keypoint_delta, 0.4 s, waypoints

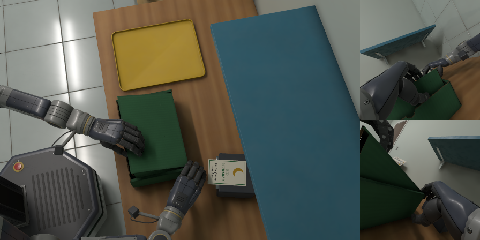R 14 1205 284, 23 73 64, 39 -67 63, 54, tips 15 13 124, 21 83 126, 4 81 125, -12 82 122, -27 84 109. L -147 1140 334, 63 70 -34, -71 70 11, 46, tips 17 -15 125, 21 -77 126, 4 -77 125, -12 -74 122, -27 -73 109. Base. Camera 1258, -1 93 36, 100 1 0

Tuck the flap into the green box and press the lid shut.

R499501500502497503498503498t500500500i500494500m500500501r500500500l500500500 L483504497495504501503497500t500503500i500497500m500497500r499498500l500497500 B500500500
